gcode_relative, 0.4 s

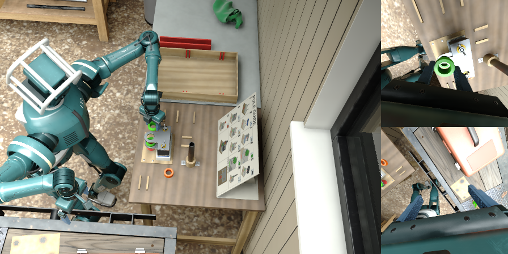R 342 -338 411, 0 0 -100, 0 -100 0, 110. L 359 217 164, 0 0 -100, 98 -19 0, 47. Base. Camera 895 -753 1871, -19 51 -84, 92 39 4

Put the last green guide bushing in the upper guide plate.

T2 G91 G1 X1.2 Y-15.8 Z-5.8 A0.1 B0.1 C0.4 S34.8
